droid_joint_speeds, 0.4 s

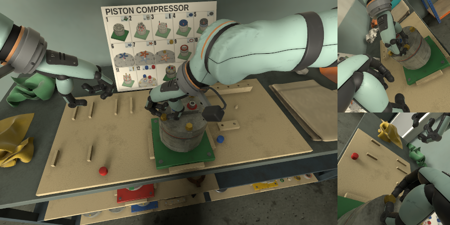R joints 119 59 -88 121 110 -49 30, 433 5 161, 0 0 -100, 30 95 0, 4, tips 15 27 90, 15 50 91, 5 37 61. L joints 90 84 -48 127 130 -77 26, 427 144 223, 0 0 -100, -44 90 0, 15, tips 14 -20 91, 14 -58 91, 5 -37 62. Torso joints 154. Base. Head -1 37. Camera 208 -2 459, 62 -1 -78, -2 -100 0

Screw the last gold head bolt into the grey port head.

[0.71, -0.36, -0.50, 0.31, -0.71, -0.83, 3.33, 1.00, 0.000, 0.000, 0.000, 0.000, 0.000, 0.000, 0.000, 0.000, -0.007, 0.00, 0.00, 0.00, -0.01, 0.00, 0.00, 0.00, 0.82, 0.000, 0.000, 0.000, 0.000, 0.000, 0.000, 0.000, 0.000, 0.000, 0.000, 0.000, 0.000, 0.000, 0.00, 0.00]
